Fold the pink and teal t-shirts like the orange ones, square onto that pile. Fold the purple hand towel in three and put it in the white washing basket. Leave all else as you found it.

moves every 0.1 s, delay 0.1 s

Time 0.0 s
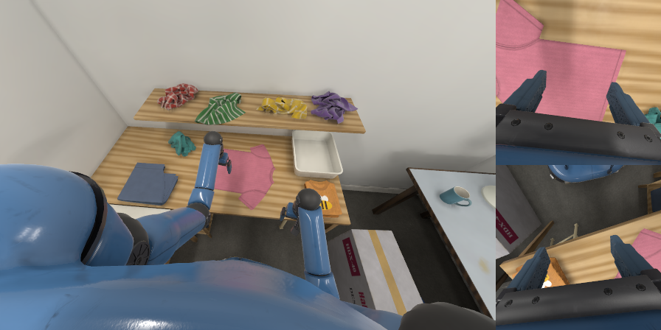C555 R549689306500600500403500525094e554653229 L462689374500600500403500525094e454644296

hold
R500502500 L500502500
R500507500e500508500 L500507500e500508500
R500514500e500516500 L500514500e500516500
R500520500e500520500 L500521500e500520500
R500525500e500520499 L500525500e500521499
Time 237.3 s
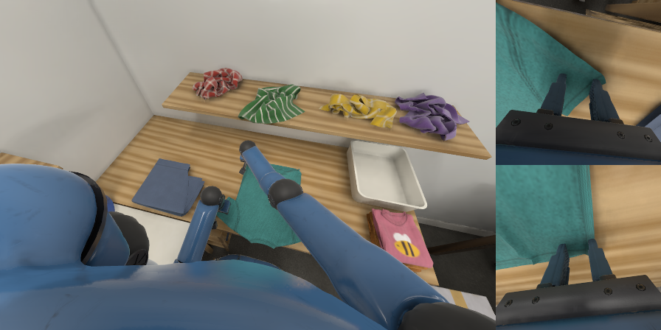C555 R504696390509594533403501524032e526612301 L468697321504599513403500525037e443651237

R500502500
L499502499
R500503500
hold
L500503500
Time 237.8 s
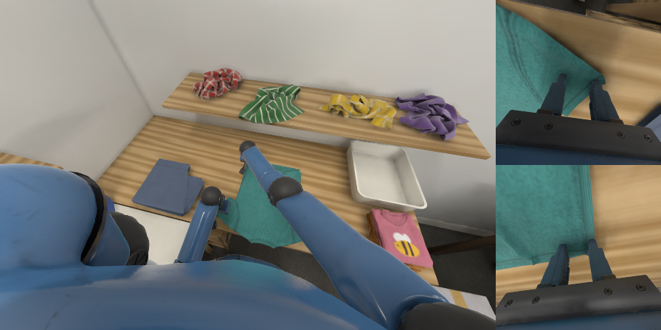C555 R504696390509594533403501524032e525610303 L468697321504599514403500525037e443651237

hold
R501503499500500500495 L500502500499500500495
R502503499 L501502499
L502503499500500500500
R503503499 L503502499
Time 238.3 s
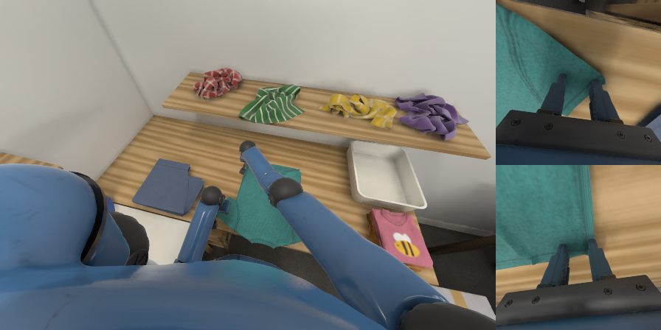C555 R504696390509594534403500524032e526611302 L468697321504599513403500525038e443651238

R504503499500500500505 L503502499500500500495
R504503498500500500505 L503502499
R504503498499500500505 L503502499500500500495
R504504499499500500505 L504502500
R504503499500500500505 L503502500500500500495
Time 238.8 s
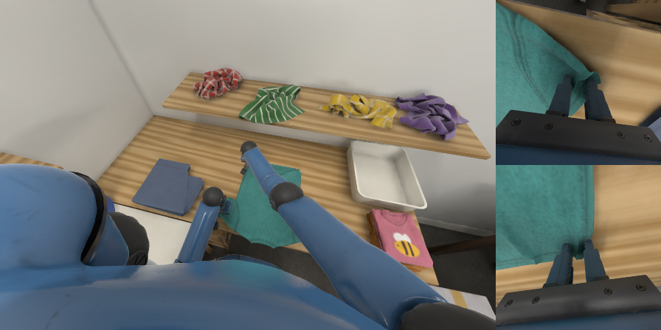C555 R506696390508594533403500524018e527614300 L470697320503599514403500525024e442651238

R503503499500500500505 L503502499
R504503499499500500505 L503503499499500500495
R504503498499500500505 L504503499
R505503498500500500505 L504502499500500500495
R504503499500500499505 L503502500
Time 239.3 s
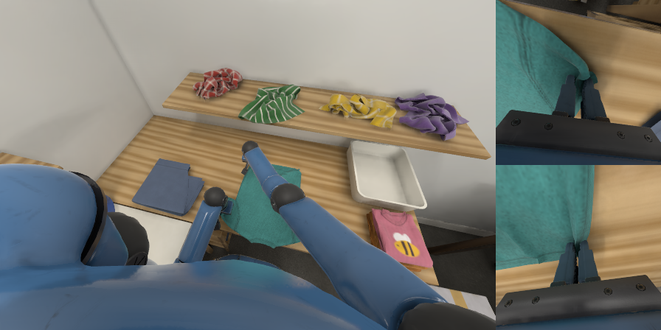C555 R507696390508594533403500524008e529617298 L472697320503599513403500525010e442651238

R503504499500501499505 L501502500500500499497
R501504499500500500505 L501503500
R501503499499500500505 L500503500500500500497
R501503499499500500505
R501504499 L500502500
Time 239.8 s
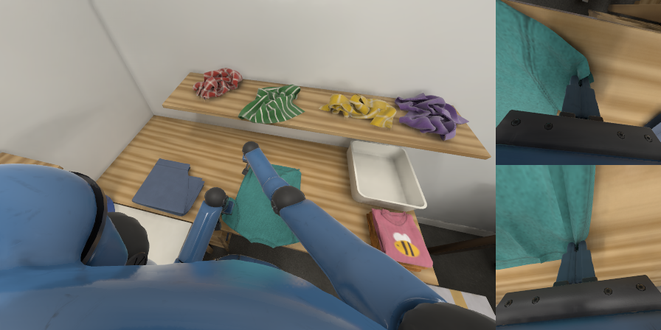C555 R507696390509594534403500524004e529617299 L472697320504599514403500525003e442651238

hold
hold
R502502499500501502500 L501497500502500500505
R503500499500501505500 L502491501503500500500
R503498498501500506500 L504487501504500501500
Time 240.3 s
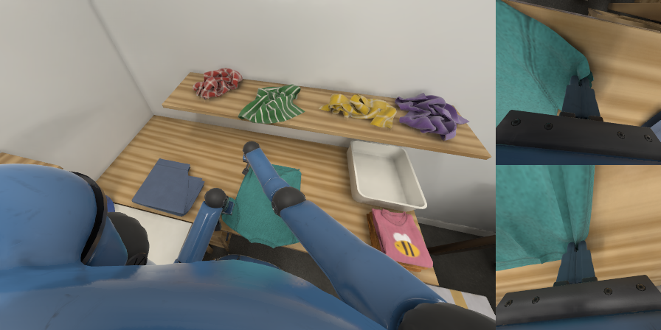C555 R508696389506594534403497525004e530619297 L473695320504599516403500525003e441651237

R503497498501500506500 L505486500505500501500
R503496499501500506500 L506486499505500501500
R502495500502500507500 L507486499505500500500
R502496499502500508500 L508485499505500500500
R503496499502500508500 L510483499505500501500
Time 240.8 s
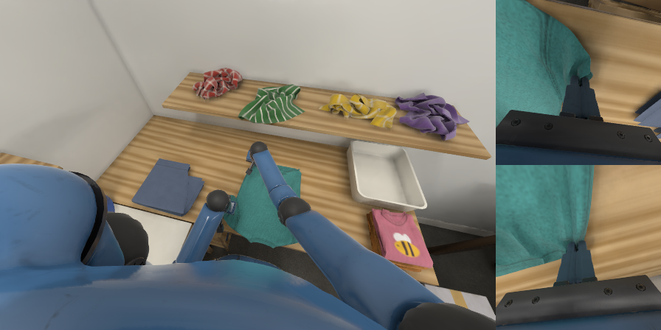C555 R509694389495593536404485525004e534625293 L476688320503597525403497525003e439650236

R504496499502500509500 L513483498505500501500
R504496499502500509500 L515483498505501501500
R505496499502500509500 L515484497504501501500
R505497498502500509500 L515486497504500501500
R505498499503500509500 L516489497504500501500
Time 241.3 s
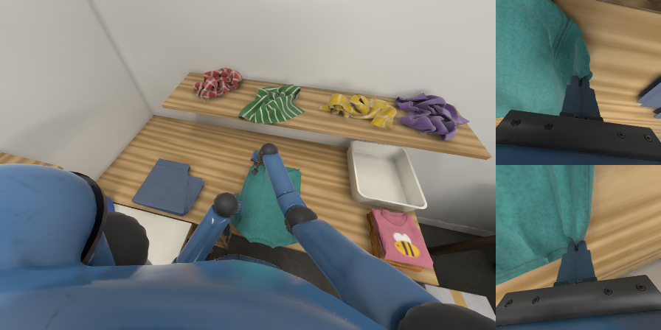C555 R511692388480590540408469524004e540631288 L483679318501594533403492525003e436650239

R505499499503500509500 L516491497503500502500
R506498499502500509500 L516493497503500502500
R506499499502500510500 L516494497503501502500
R506499499503500510500 L516495497502501501500
R506500498503500509500 L516496497502500501500
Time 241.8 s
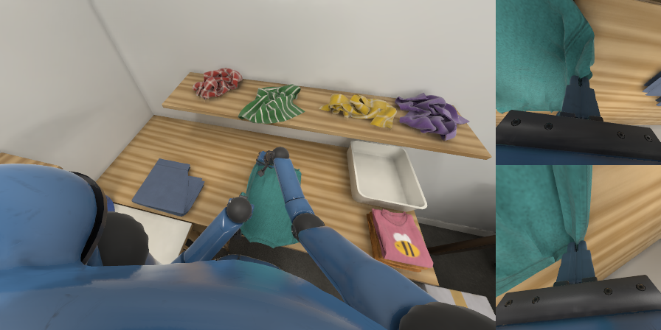C555 R514691388464582544415452522004e546635283 L492675317498592539404487525003e436652246

R506500498502500509500 L515498497502500501500
R506501498502500509500 L514500497501500501500
R506502499502500508500 L513501496501500502500
R506503499502500508500 L513501497
R506503498502500508500 L512502497501501501500
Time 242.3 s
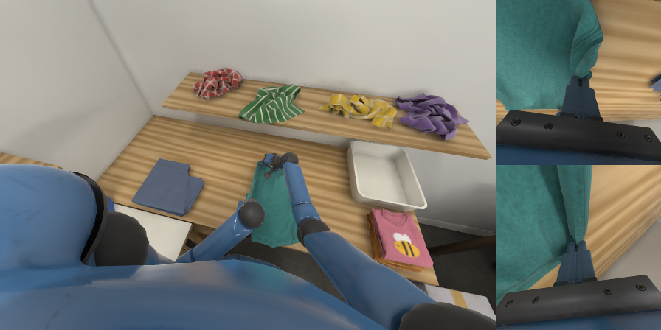C555 R518692387450573548425436520004e551638280 L501674315495591542404484524003e441653252

R506504498502500508500 L510502497501501501500
R504502499 L507501498
hold
hold
L499500500
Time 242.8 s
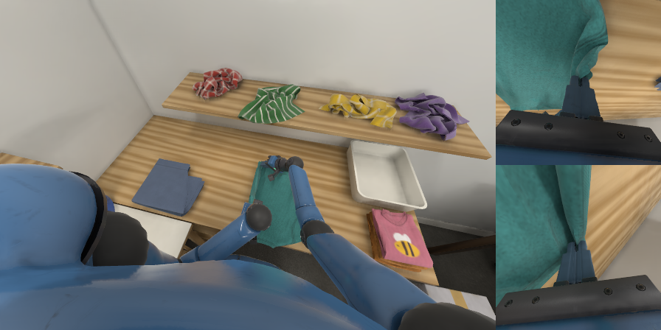C555 R520693386445568549430431518004e553639279 L504675314495590543405483525003e442653253

hold
hold
hold
R501499500501500501500 L510504498
R502498500501500502500 L519509496
R502498500501500503505 L521511495501499501500
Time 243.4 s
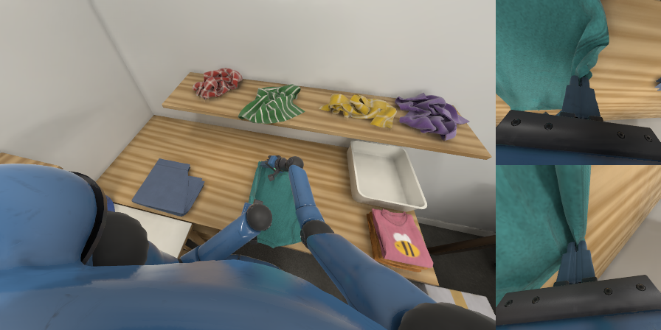C555 R520693386445568549430430518004e553639279 L506676314495590543405483525003e443653253

R502499500501500503500 L520511496
L518513497
R501500499500500501500 L516515497
R501500499500500501500 L513516497
R501500500501500501500 L511515497
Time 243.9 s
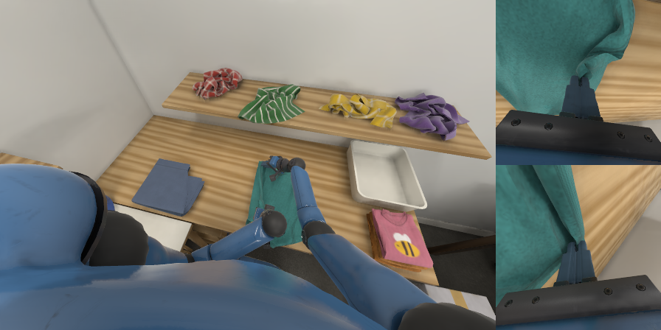C555 R521693386443565550433428517004e554639278 L516683312494590544405482524003e449653257

R501500500501500501500 L509514498
R501500500500500502500 L507513499
L506512499
R500499500500500501500 L504510499
L502505499
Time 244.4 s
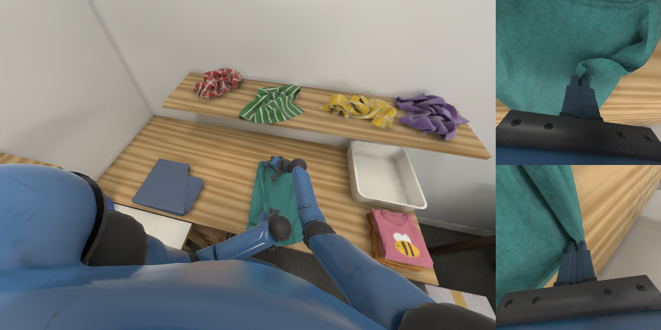C555 R521693386441563550435426517004e554639278 L521692311494590544405482524003e451653257

hold
L500500500
hold
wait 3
R502498499500500500519 L501499499499501499521
R503496499 L502499499497501498500
